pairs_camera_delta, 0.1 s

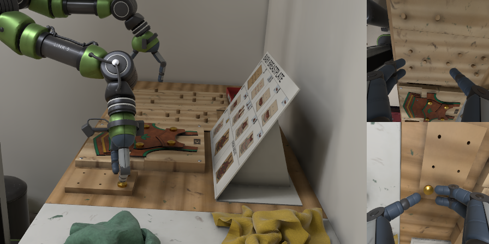R -137 124 966, -6 94 34, -23 -35 91, 24, tips 0 -21 129, 12 20 131, -12 20 131. L -130 -152 1456, -5 94 33, 100 6 -1, 89, tips 0 53 145, 12 -52 147, -12 -53 147. Base. Camera 453, 4 -94 -33

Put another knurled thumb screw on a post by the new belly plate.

R: position x=+0 y=+21 z=+7 rotation rx=+0.5 ry=-17.5 rz=-7.2 grip=+1 thumb thumb_x=+0 thumb_y=+1 thumb_z=+0 index index_x=+0 index_y=+1 index_z=+0 middle middle_x=+0 middle_y=+0 middle_z=+0 | L: position x=+0 y=+0 z=+0 rotation rx=+0.1 ry=+0.0 rz=+0.0 grip=+1 thumb thumb_x=+0 thumb_y=+0 thumb_z=+0 index index_x=+0 index_y=-1 index_z=+0 middle middle_x=+0 middle_y=+0 middle_z=+0 | base forward=+0 left=+0 turn_left=+0.0
